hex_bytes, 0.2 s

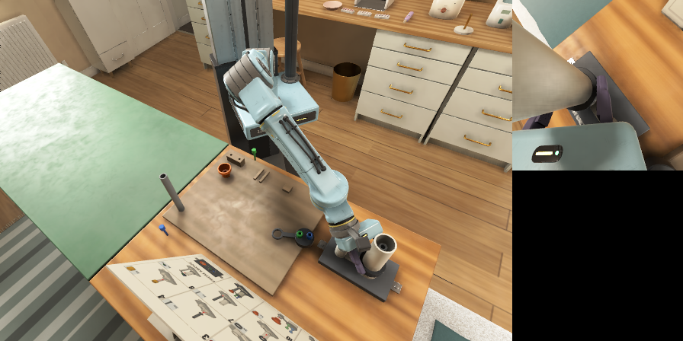R 195 641 221, 36 61 -71, -89 0 -45, 58. Camera 701, -6 77 63, 100 8 0

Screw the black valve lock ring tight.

7D87F27C35B280B9B752C
